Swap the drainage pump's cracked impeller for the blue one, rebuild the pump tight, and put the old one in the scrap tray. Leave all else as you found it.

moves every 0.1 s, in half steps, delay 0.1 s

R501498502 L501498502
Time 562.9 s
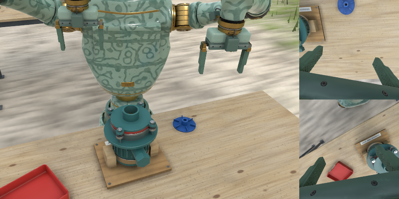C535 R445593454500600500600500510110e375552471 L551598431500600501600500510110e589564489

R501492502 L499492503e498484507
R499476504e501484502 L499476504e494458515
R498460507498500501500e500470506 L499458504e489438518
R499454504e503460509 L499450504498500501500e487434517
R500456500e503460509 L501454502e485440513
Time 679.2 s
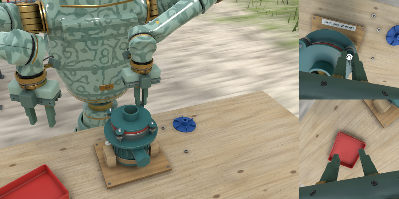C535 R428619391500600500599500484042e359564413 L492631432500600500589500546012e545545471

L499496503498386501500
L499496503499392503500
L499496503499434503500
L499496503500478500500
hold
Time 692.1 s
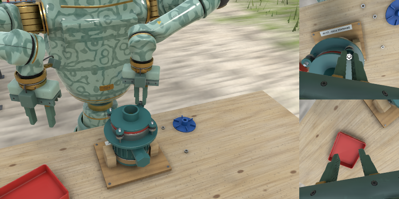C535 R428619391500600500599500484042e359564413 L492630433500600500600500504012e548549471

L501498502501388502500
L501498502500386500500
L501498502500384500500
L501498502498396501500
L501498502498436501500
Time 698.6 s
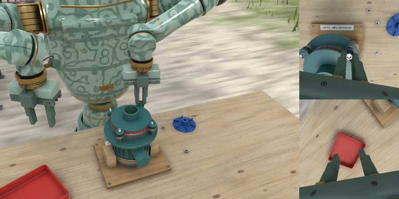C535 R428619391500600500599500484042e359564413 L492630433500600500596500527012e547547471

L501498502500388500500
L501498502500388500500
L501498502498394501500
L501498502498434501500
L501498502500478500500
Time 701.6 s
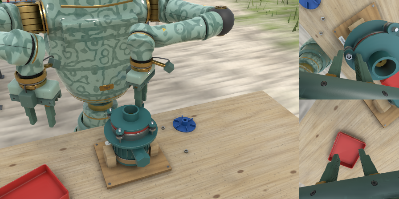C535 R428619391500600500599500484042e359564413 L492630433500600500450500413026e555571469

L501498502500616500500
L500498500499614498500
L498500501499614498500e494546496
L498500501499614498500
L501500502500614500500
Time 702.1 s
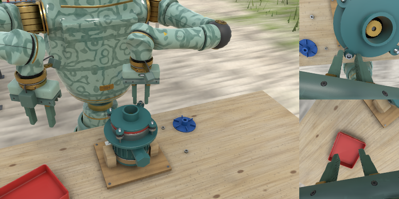C535 R428619391500600500599500484042e359564413 L492630433500600500400500505026e554583468

L501500502502606499500
L501500502499564498500
L498500501500522500500
hold
L501500502500498500500
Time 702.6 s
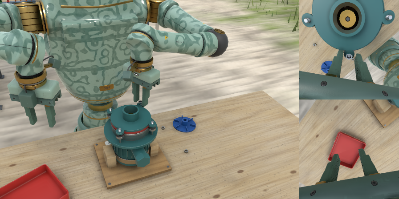C535 R428619391500600500599500484042e359564413 L492630433500600500422500563026e553590468

hold
L500498500500500500474
L498498501
L498498501500492500500e497504499
L498500501500450500500e502488499
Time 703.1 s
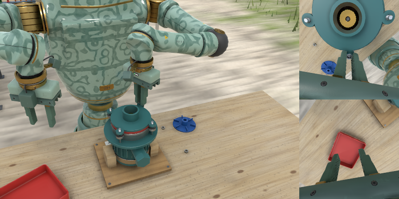C535 R428619391500600500599500484042e359564413 L492630433500600500421500562012e553590468

L500498500498408501500
L500498500498390501500
L500498500500386500500
L500498500501386502500e503460501
L500498500499384503500
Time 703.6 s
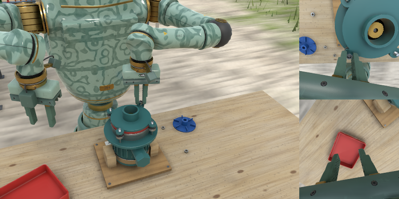C535 R428619391500600500599500484042e359565413 L492630433500600500403500477012e555582468

L500498500498384501500
L500498500500386500500
L500498500501386502500
L501498502498386501500
L501498502498386501500
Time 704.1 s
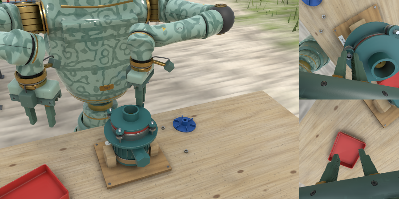C535 R428619391500600500599500484042e359564413 L492630433500600500476500403012e555570469

L501498502501386502500
L501498502501386502500
L501498502500384500500
L501498502500386500500e487460504
L501498502501386502500
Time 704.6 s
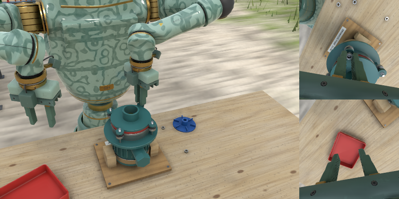C535 R428619391500600500599500484042e359564413 L492630433500600500576500435012e552558470

L501498502499388503500
L501498502498386501500
L501498502500386500500
L499498503501386502500
L499498503501386502500
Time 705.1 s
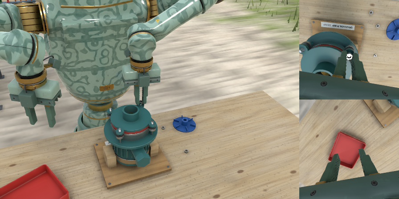C535 R428619391500600500599500484042e359565413 L492630432500600500593500536012e546546471

L501498502501394502500
L501492502498432501500
L499488503
L501492502500498500500
hold
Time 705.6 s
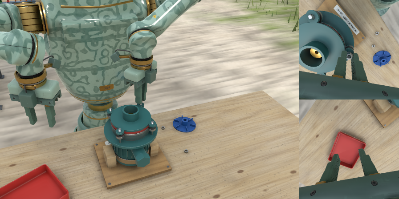C535 R428619391500600500599500484042e359565413 L492628433500600499555500584012e541537473

hold
hold
L509474501500508500500
L525454504500520500500
L558462510500548500500
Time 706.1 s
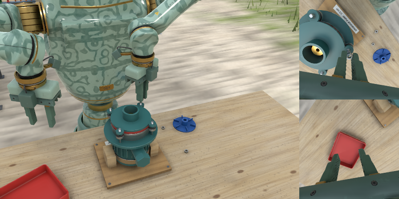C535 R428619391500600500599500484042e359565413 L494624433500600500558500581012e542537475

L591484514501576497500
L608506514501594497500
L608524514501604497500
L593548513501610497500
L571570510501608496500
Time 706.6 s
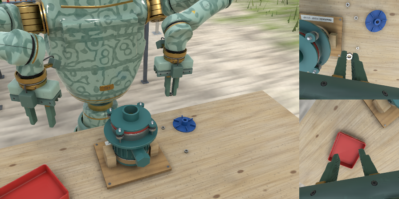C535 R428619391500600500599500484042e359565413 L516623436499600500597501524012e563548488

L548594505499608496500
L530608502499604498500
L520616502499600498500
L513618502499594498500
L507612502499572498500
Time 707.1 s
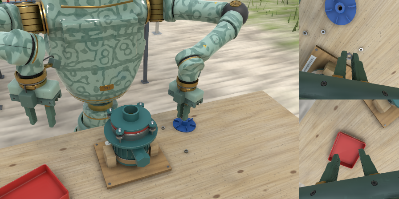C535 R428619391500600500599500484042e359565413 L529652438500600500566500425012e573573491

L504602501500550500500
L503580501498526501500e491544492
L498562501498510501500
L498542501
L498526501
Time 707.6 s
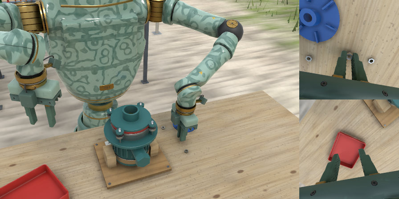C535 R428619391500600500599500484042e359564413 L530675438500600500538500407012e572589489

L498512501
hold
hold
L498502501500500500540
L498502501500500500540
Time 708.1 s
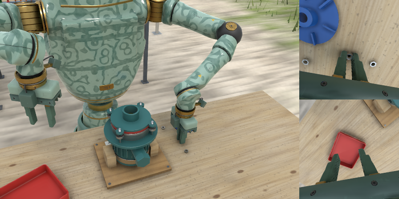C535 R428619391500600500599500484042e359564413 L530677438500600500538500408012e571591489

L498502501500500500540
L499500503500500500516
hold
hold
L499484503
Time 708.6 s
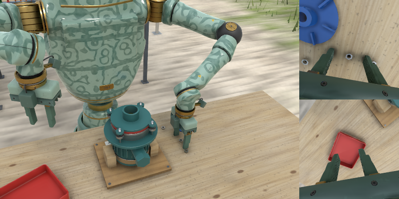C535 R428619391500600500599500484042e359564413 L530678438500600500538500407064e571591489

L499458503
L499426498
L496402499
L493386498
L491380497
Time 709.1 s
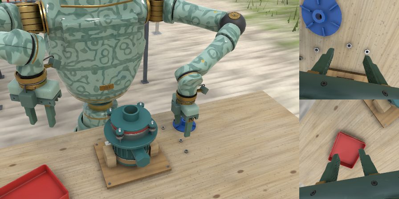C535 R428619391500600500599500484042e359564413 L530660438500600499538499407065e573583491

L485376494
L478380492
L461386484
L438400472
L415426461
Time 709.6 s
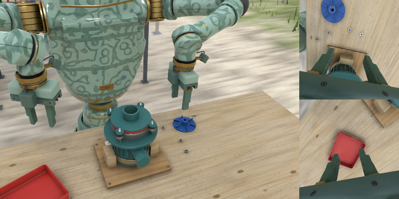C535 R428619391500600500599500484042e359564413 L523628435500600499538499407065e571564490

L400454453
L392474450
L390486450
L398498454e411488437
L411510460
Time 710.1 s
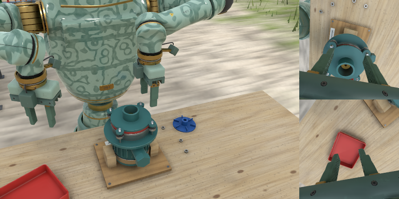C535 R428619391500600500599500484042e359564413 L495619421501600500538500407065e551554471

L440524472
L475542487
L497546499
L503540501
L500524500
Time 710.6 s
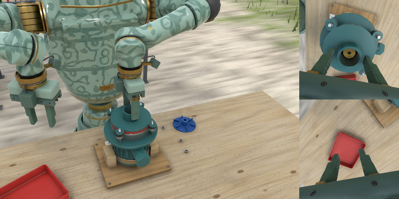C535 R428619391500600500599500484042e359564413 L485628416500600500538500407065e539558462

L500510500
hold
hold
hold
L499500503500500500460
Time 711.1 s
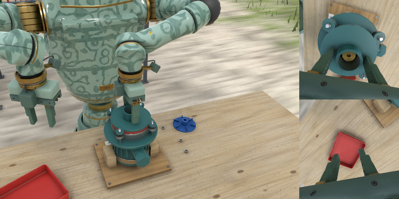C535 R428619391500600500599500484042e359564413 L485630416500600500538500407065e540560461

L499500503500500500460
L500498500500500500460
L500498500500500500490
L500488500500500500490
L501468502500500500490
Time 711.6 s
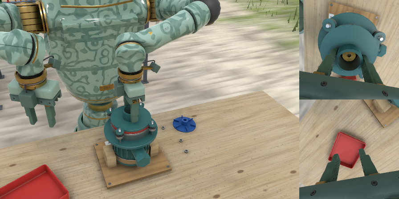C535 R428619391500600500599500484042e359564413 L485630416500600500538500407052e540560461

L513456508
L535458522
L561472537
L584490550
L599500557
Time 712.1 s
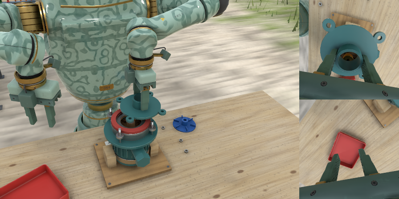C535 R428619391500600500599500484042e359564413 L494622422500600500538500407052e547555467

L605504562
L603506561
L602510559
L602518559
L600528559
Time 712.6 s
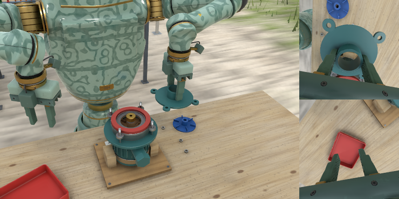C535 R428619391500600501599500484042e359564413 L522624438500600500538500407052e569558489

L595540557
L592550554
L589558552
L584564550
L584568550
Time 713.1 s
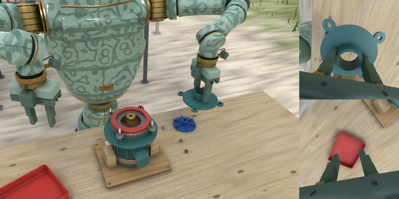C535 R428619391500600500599500484042e359564413 L547637453500600500538500407052e581570514

L584566548
L582566549
L582568549
L573572541
L553576531
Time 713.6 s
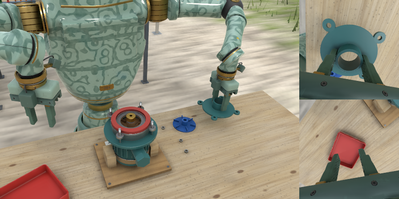C535 R428619391500600500599500484042e359564413 L570657466499600500538500407052e583581534

L530572520e500510500
L513560508
L502542499
L498530501
L498516501
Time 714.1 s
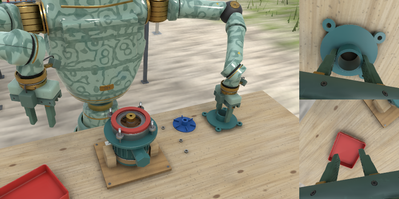C535 R428619391500600500599500484042e359564413 L576674470500600500538500407052e582584534

hold
hold
hold
R525500511500502500494 L498504501500500500512
R554502522499504498500
R580504530500504500500 L500504500
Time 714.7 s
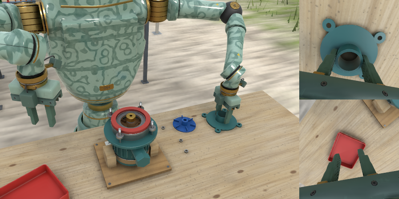C535 R430619392500600500599500483036e360564412 L576675470500600500538500407060e582585533

R593504538500506500500
R603504543500506500500
R610506545499506498500 L500494500
R612506545499508498500 L500472500
R609506543499508498500 L494448500
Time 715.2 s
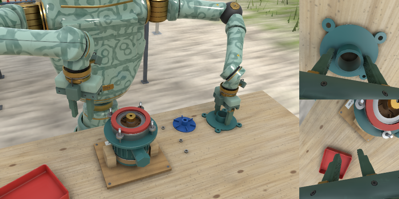C535 R455620403500600500598500478036e383564405 L576675470500600500538500407064e582585533

R603504542499506498500 L465444495
R593504538499506498500 L430452487
R573504530 L403470482
R553502520499502498500 L388484481500500500500e500494443
R529500511499502498500 L385490479e497494427
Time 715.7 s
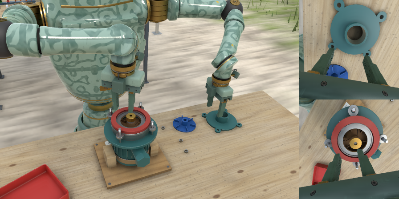C535 R482622414500600500596501473036e410565406 L563663467500600500538500407064e583582532

L397492482e494494426
L415494486
L439496489
L469498496
hold
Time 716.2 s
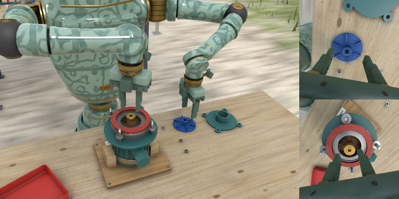C535 R485622416500600500596500472036e413566407 L538661462501600500538500407064e581581514

hold
hold
R499522498
R499544498
R500552500
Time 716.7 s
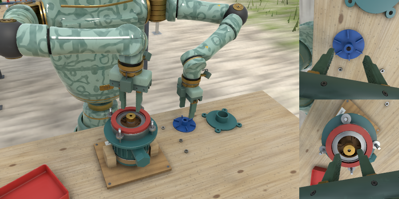C535 R485624415500600500596500472036e413567407 L537661462500600500538500407064e581581513

R500546500
R499536503
R499524503
R498514501
R500504500
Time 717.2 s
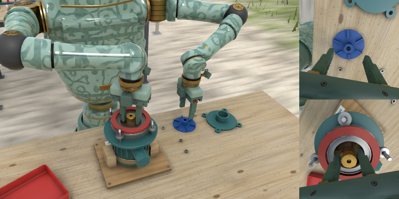C535 R486635415500600500596500472036e414573406 L537661462500600500538500407064e581581513

hold
hold
R498496501500500500524
hold
R500496500
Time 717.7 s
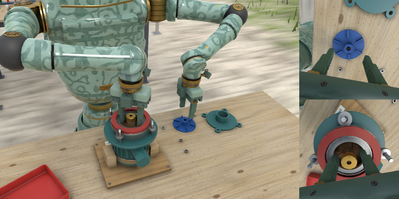C535 R485636415500600500596500472046e414574406 L537661462500600500538500407064e581581513

R500490500
R500476500
R500460500
R500452500
R500448500e497472503
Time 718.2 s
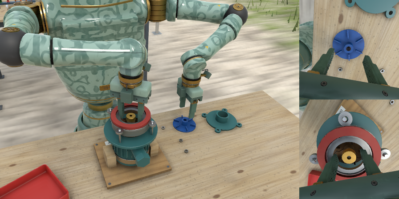C535 R485630415500600500596500472048e414571407 L537661462500600500538500407064e581581513

R497444499e497474503
R489446499
R456462494498502501500
R420482489498504501500
R398494484500506500500
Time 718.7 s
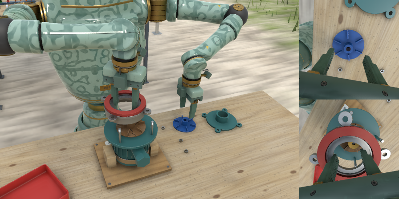C535 R481619414500600500596500471048e409564407 L537661462500600500538500407064e581581513

R386500481502506499500
R384502482503506501500
R385504484501506502500
R385508484
R382516483500506500500
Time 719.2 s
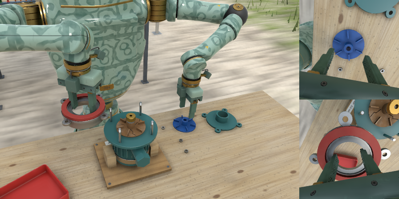C535 R448619408500600500594500466048e379564406 L537661462500600500538500407064e581581513

R387526483500506500500
R389538484501506502500
R394546485501506502500
R398554486501506502500
R400562485501506502500
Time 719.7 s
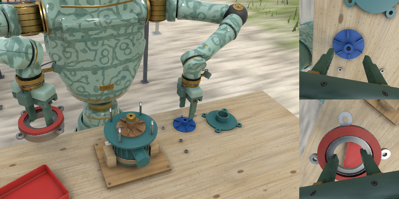C535 R418629402501600500592499461048e350570417 L537661462500600500538500407064e581581513

R403564486501506502500
R403564486500506500500
R403562486500506500500
R403564486501506502500
R407566487501506502500
